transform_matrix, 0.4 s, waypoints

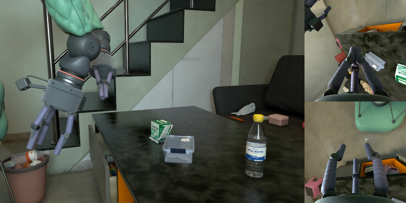R 377 -106 605, -37 -21 -90, -53 85 2, 54. L 472 142 678, 14 -67 -73, -44 62 -65, 2. Camera 614 -655 807, 2 98 -19, 100 -2 0
right matrix: -0.761 -0.531 -0.371 0.377 -0.486 0.847 -0.215 -0.106 0.428 0.017 -0.903 0.605; gripper: 0.054
left matrix: -0.888 -0.437 0.144 0.472 -0.414 0.621 -0.666 0.142 0.202 -0.651 -0.732 0.678; gripper: 0.002

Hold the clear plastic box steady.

right matrix: -0.497 -0.854 -0.155 0.428 -0.775 0.517 -0.363 -0.080 0.390 -0.060 -0.919 0.582
left matrix: -0.997 -0.039 0.061 0.499 -0.067 0.817 -0.572 0.144 -0.027 -0.575 -0.818 0.652; gripper: 0.000
